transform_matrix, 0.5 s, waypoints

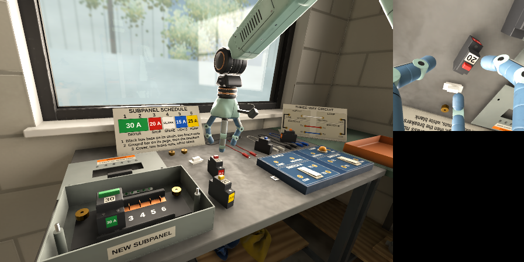R 450 -71 119, 0 0 -100, 25 97 0, 68, tips 0 -42 146, 36 21 146, -37 21 146. Base. Camera 59 332 330, 76 -57 -30, -59 -81 5
matrix: -0.968 0.252 0.000 0.450 0.252 0.968 0.003 -0.071 0.001 0.003 -1.000 0.119; gripper: 0.068; thumb: 0.000 -0.042 0.146; index: 0.036 0.021 0.146; middle: -0.037 0.021 0.146
base: 0.000 0.000 0.000

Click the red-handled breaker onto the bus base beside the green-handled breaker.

matrix: -0.970 0.243 0.000 0.448 0.243 0.970 0.003 -0.068 0.001 0.003 -1.000 0.064; thumb: 0.000 -0.041 0.146
